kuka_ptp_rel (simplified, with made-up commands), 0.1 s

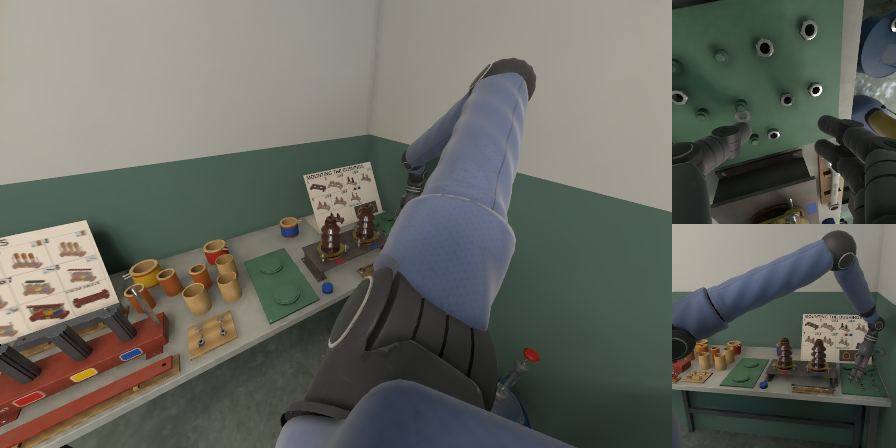R joints 26 119 -83 78 -45 52 -65, 128 -1028 51, 6 29 -96, -64 75 18, 74, tips 0 -49 177, 15 48 178, -15 48 178. Torso joints 613. Base. Head -68 32. Camera 84 -94 642, 32 -78 -53, -93 -38 0

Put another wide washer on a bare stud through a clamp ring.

PTP_REL {A1 0.22, A2 -0.13, A3 -0.21, A4 0.00, A5 0.13, A6 -0.14, A7 0.24}
GRIP(74.1)
